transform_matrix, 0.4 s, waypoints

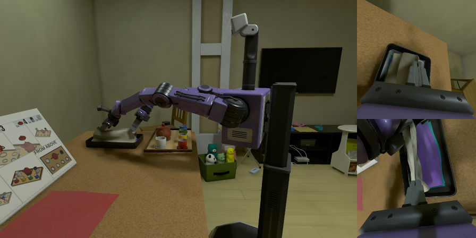R 653 181 96, 35 48 -80, 37 -86 -36, 2. L 826 257 93, 75 5 -66, 37 -86 36, 2. Base. Camera -132 1045 410, 47 -85 -22, -88 -48 -1
right matrix: 0.860 0.369 0.352 0.653 0.170 -0.859 0.484 0.181 0.481 -0.356 -0.801 0.096; gripper: 0.002
left matrix: 0.548 0.369 0.751 0.826 0.515 -0.856 0.045 0.257 0.660 0.362 -0.659 0.093; gripper: 0.002
base: 0.000 0.000 0.000

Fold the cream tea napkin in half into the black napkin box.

right matrix: 0.865 0.365 0.345 0.662 0.178 -0.865 0.469 0.158 0.470 -0.344 -0.813 0.070; gripper: 0.003
left matrix: 0.518 0.364 0.774 0.836 0.523 -0.851 0.050 0.235 0.676 0.379 -0.632 0.069; gripper: 0.001
